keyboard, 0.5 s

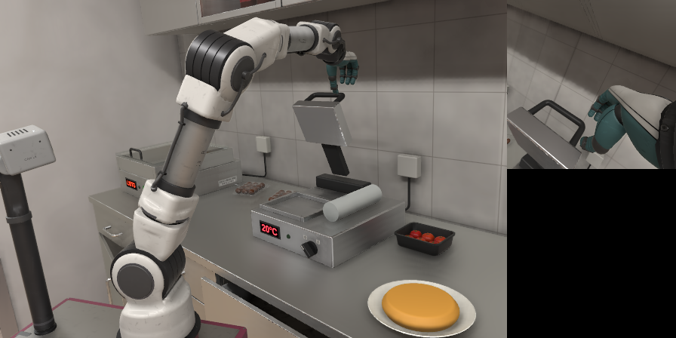R 243 103 1282, 10 88 46, 57 -43 70, 41, tips 16 19 124, 21 75 125, 4 75 125, -12 73 122. Camera 551, -2 25 97, 100 9 0

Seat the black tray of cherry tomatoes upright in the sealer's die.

> d54 f48 s82 k1 e2 j9 x2 thumb 0 1 1
